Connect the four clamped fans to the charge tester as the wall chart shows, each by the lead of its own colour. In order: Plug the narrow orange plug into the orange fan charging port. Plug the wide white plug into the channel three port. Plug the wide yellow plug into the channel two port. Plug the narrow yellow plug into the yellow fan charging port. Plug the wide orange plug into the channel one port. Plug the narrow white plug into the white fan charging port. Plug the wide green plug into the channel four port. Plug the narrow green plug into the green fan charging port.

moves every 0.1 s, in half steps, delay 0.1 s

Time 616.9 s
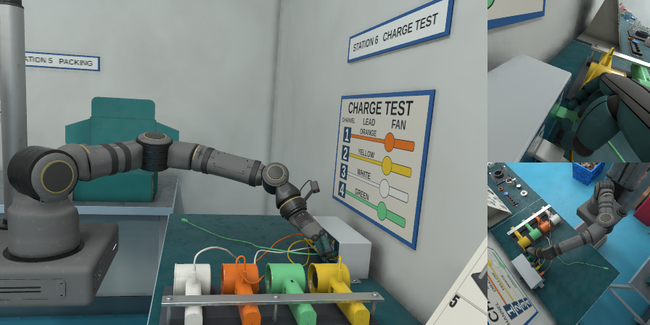C508 R554578452552585505511499401005t512527590i515552591m506537558e448528486

Rt503494501i500503500
Rt502494501i499500500m500500502
Rt501494501
R499502503i500499500
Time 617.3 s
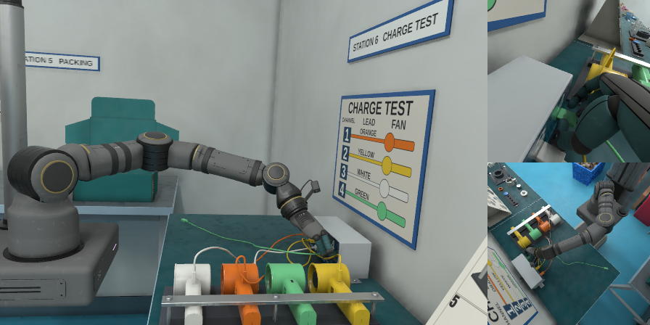C508 R554577452552585506511500401010t515524590i514557591m505536562e448528486

R494498500
R488490496t499497501
R482474496
R475454496500502500500t498500500
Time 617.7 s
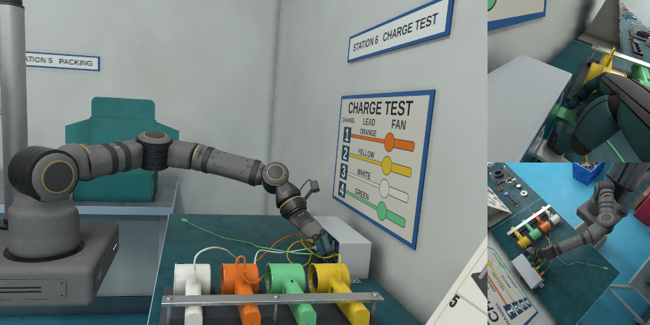C508 R554577452552585506511500401015t516519591i514557592m505537562e447527486

R466442501503508497500t499503499
R453444516506520494500
R440458534513536489500
R424482554520556485500t500502500
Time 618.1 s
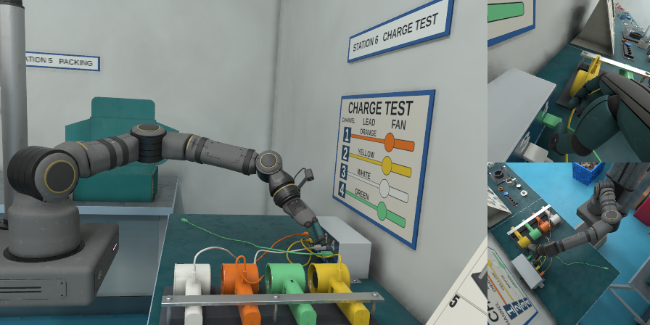C508 R547568453554584504505502400013t515521590i514556592m505537562e440522491

R414502568526570483500
R408514576530578483500
R407518579533582484500
R407520581534582488500
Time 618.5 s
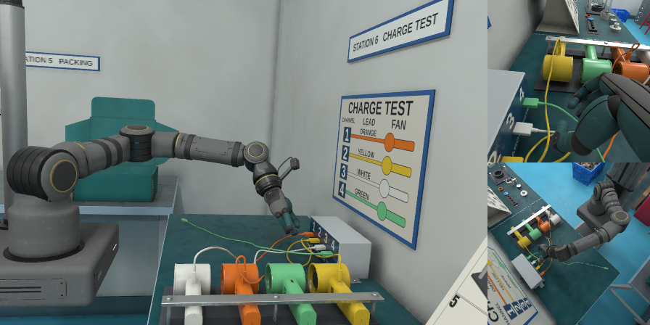C508 R536567462561579496475515404011t515522591i514556592m505537562e434525495

R409520580535582492500
R409520578537582496500
R411520578540582499500
R412520577541582503500
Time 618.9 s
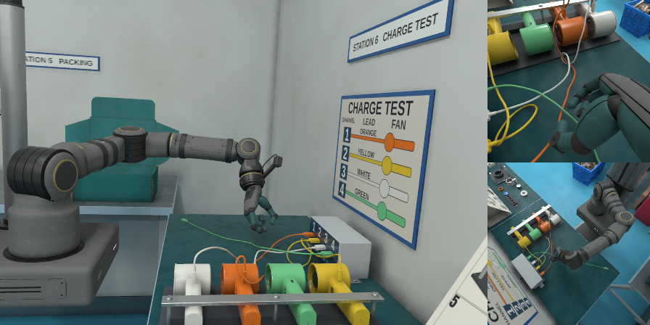C508 R519571476561577482434536434011t515523591i514556591m505537562e428525498

R417518578543580508500
R418516575543580513500
R419516572544578517500
R421514572543578519500
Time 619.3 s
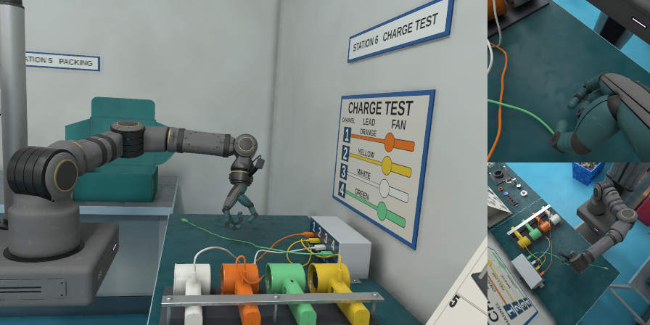C508 R505574488548584476413544478011t515523591i514556591m505537562e427520497

R424514569542576524500
R428512567541576528500
R431512564541576532500
R435510563540576537500e504458482
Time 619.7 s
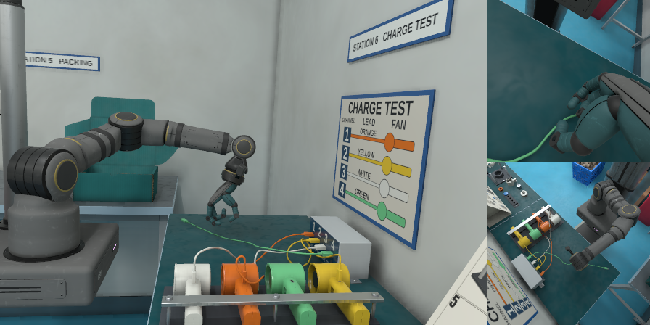C508 R493577498531593479409535520011t515523591i514556591m505537562e427516497

R438508560537576540500
R443506556536576543500
R448504552531574546500
R453502548529574547500
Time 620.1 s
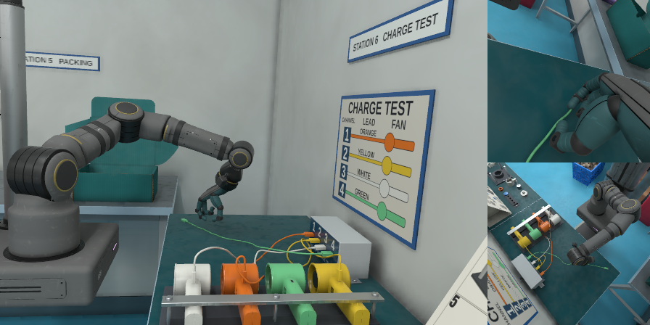C508 R481579509501600494425505566011t515523591i514556591m505537562e427509493

R456500545524574551500
R461498541520574550500
R466496537516572552500e497482491
R471494533511572551500e491480493
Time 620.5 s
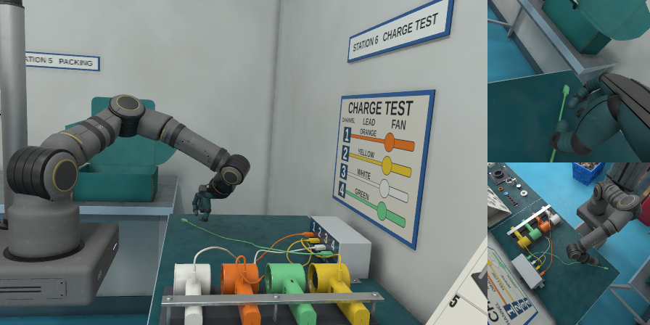C508 R473579516477597509455481587011t515523591i514556591m505537562e428506492

R474492530508574552500e487478492
R476490528503574552500e480470490
R479488524499576551500e471464489
R481484524494576551500e459456487
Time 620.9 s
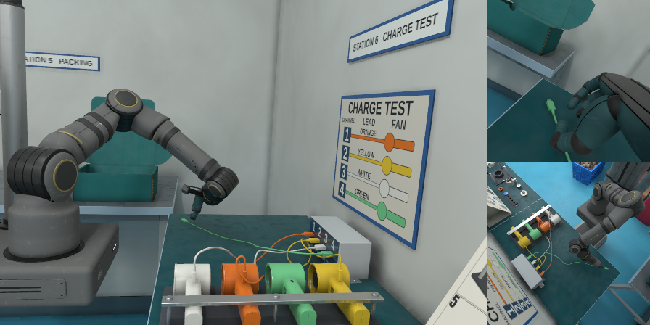C508 R468577523456585529507471595011t515523591i514556591m505537562e424501490

R483482523491576548500e449450482
R484482520486578545500e438444475
R485488518484574539500e436448474
R488502515485566535500e443460477
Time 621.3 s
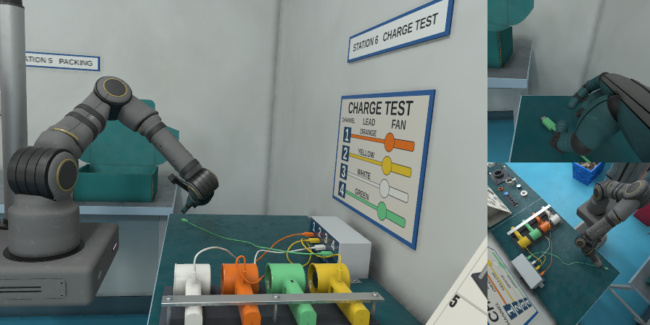C508 R464574528451575545553485583011t515523591i514556591m505537562e416493487

R491524510486550526500e461484492
R494546506491532516500e485510512
R496556501494516508500e502526525
R500548500
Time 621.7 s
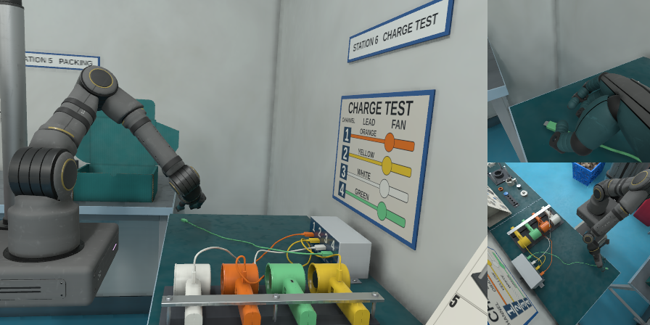C508 R463578530454572552574499567011t515523591i514556591m505537562e411492487

R502532499
R502516499
hold
hold
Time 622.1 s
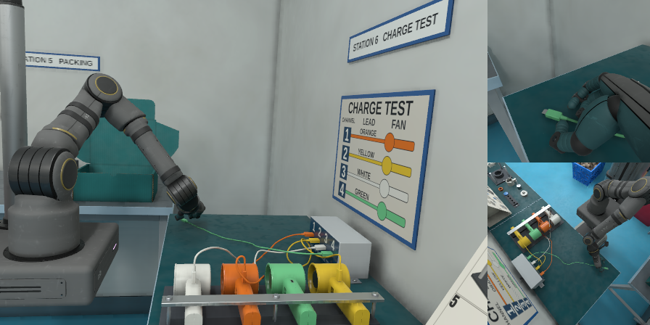C508 R463584530454572552575500566011t515523591i514556591m505537562e413495489

hold
R499502504
R498504511500498500500
R496508520
R495512523500496500500
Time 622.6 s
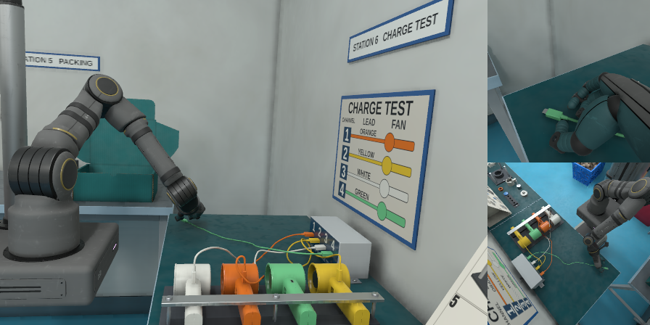C508 R463584531454572552575500566011t515523591i514556591m505537562e413496490

R497516516
R499518509
R501516502
R500512500
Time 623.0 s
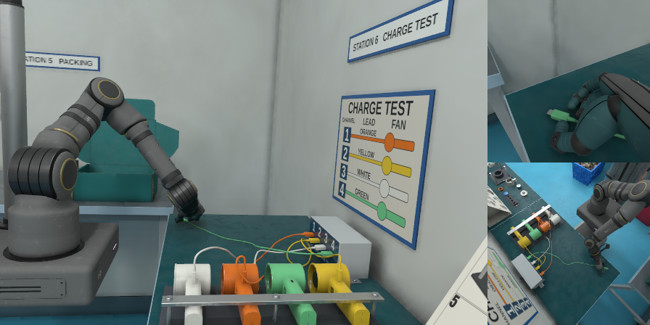C508 R462587534453572551574500567011t515523591i514556591m505537562e413497491

hold
hold
hold
R501504497t499500500
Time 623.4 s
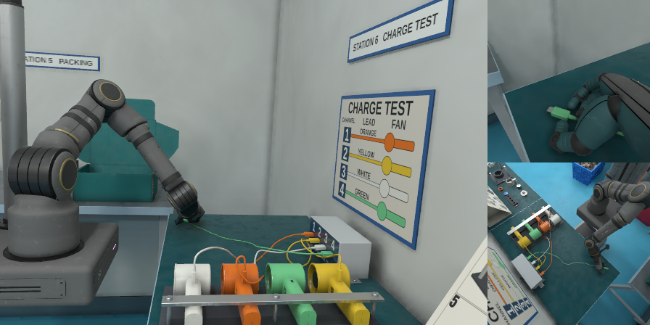C508 R462588534453572552574500567011t515523590i515556591m505537562e414498491

R501506497
hold
Ri499500501
hold
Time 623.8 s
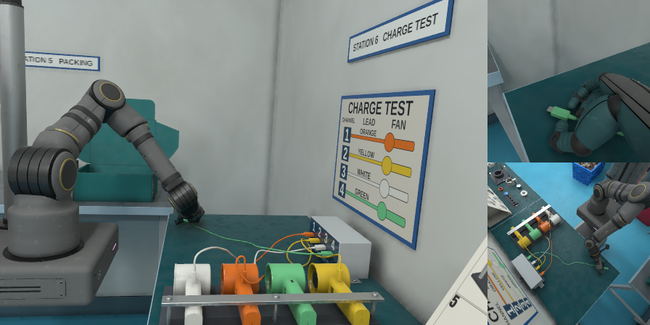C508 R462588534453572552574500567011t515523590i515556591m505537562e414498491

Rt498500501
hold
hold
Rt499505500i500495500
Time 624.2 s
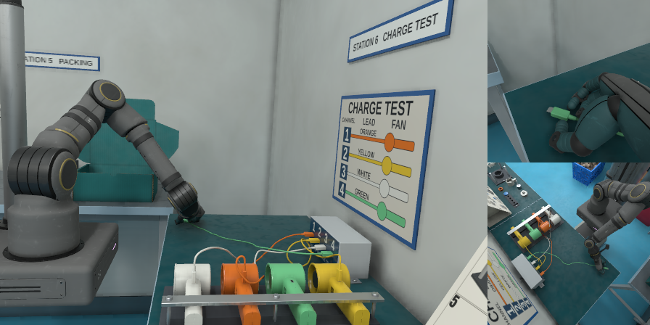C508 R462588534453572552574500567011t515523591i515556591m505537562e414498491

hold
R499506498
Rt499503500i500495501
hold
Ri500496500
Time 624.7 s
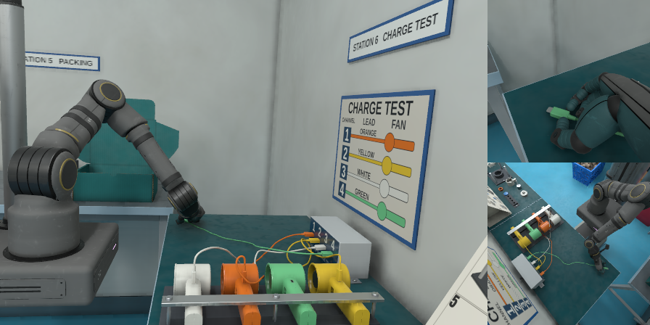C508 R462588534454572552574500567005t515527591i515552591m505537562e414498491

R499504498t499502500i500495500
R497500499t499499499i500499499
R499496498t500502498i501496498m500500499
R499490498t500505497i501494497m500500497e491496499
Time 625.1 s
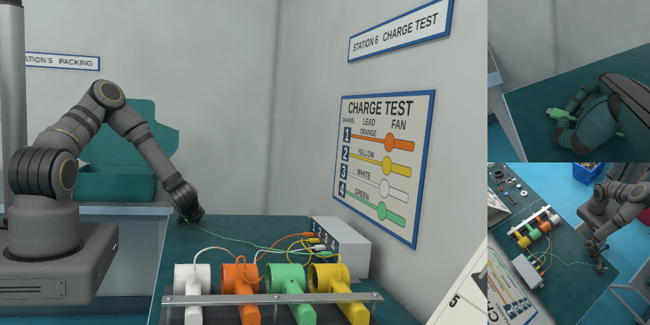C508 R462588534454572552574500567003t515527591i515549592m505537562e414498491

R499480498t500505498
R499474498t500503499i500497499m500500497
R499474498t500502499m500500497
R501478497
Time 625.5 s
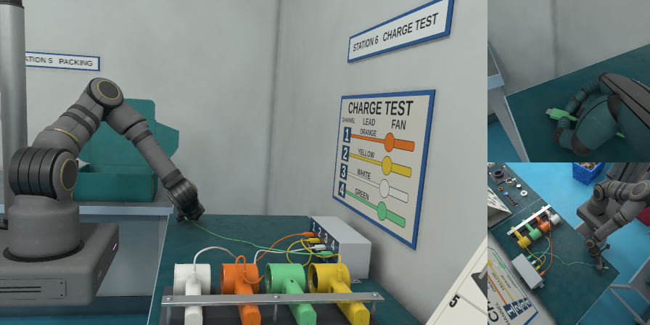C508 R462585534453572551574500567002t515527590i515548591m505537559e412496490

R501484497m500500498
hold
hold
hold
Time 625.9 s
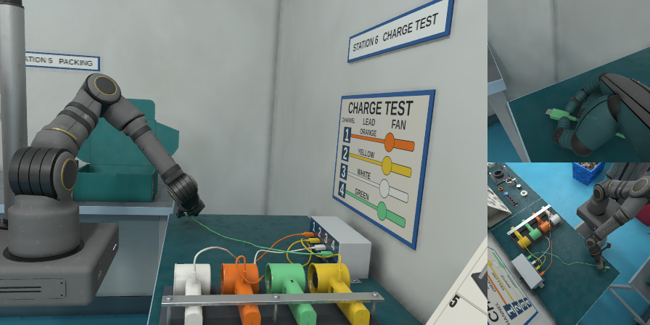C508 R462583534453572552574500567003t515527590i515548591m505537557e412495489

hold
R501486497t501504499i501496498m500500499
R502468495m500501498
R511446482495496498500t500504499i501495498
R520432461489492493500m500501498e486456460
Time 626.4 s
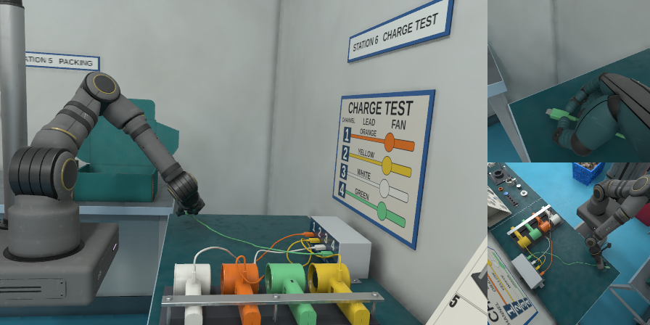C508 R462581534453572551574500567003t515527590i516548591m505537555e411493488

R537432430482486485500e492460458
R550442400474482479500t501505498e500468464
R562452379471478476500t501506498i501494497m500500499e511476471
R566458367467476473500t501507497i501493496e517484477
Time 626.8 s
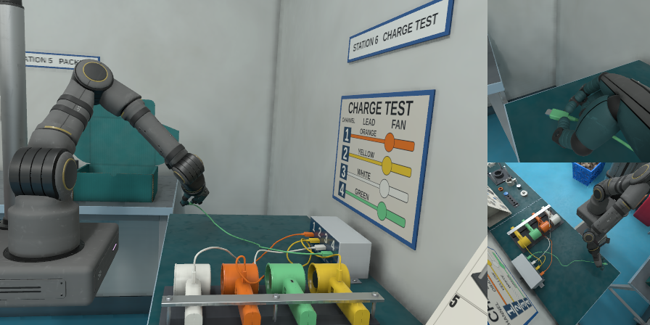C508 R468570522456581540569501572003t515527590i516548592m505538554e410486480

R568460362467474471500t500508497i501492496e524490483
R569462357468472469500t501509496i502491495e527494486
R569464357469472466500t501510495
R569468357470470464500
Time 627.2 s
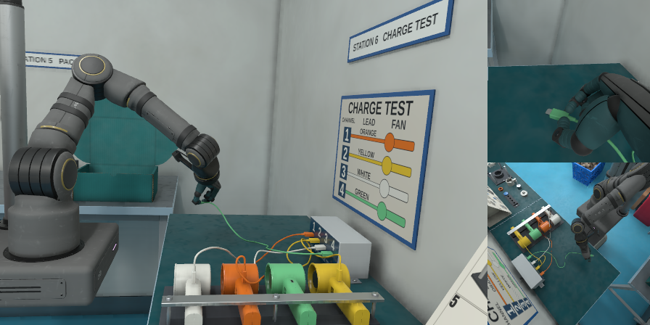C508 R478565503465591522560503580003t515527590i515548592m505538553e413484478

R568470360472470461500
R568472360474468460500i501490494
R568474360477468457500t501509496i500491495
R568478360480468456500t501508496i499492495e549498470
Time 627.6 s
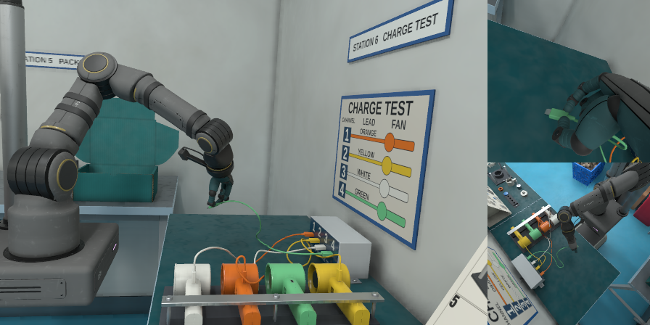C508 R491560477486599501545505589002t515528590i519547592m505538553e421483474

R568482360483468451500t501509496i498492495e553500465
R568486362487466450500t502510495i502491494
R568490362489466444500t501507497i501493496
R570494359492464441500t501506497i500494496
